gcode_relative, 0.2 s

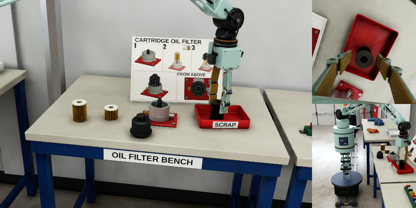R 856 615 77, 1 0 -100, 41 -91 0, 82. Base. Camera 720 -692 618, -8 91 -40, 99 11 4

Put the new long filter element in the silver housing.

G91 G1 X-1.5 Y-0.2 Z22.1
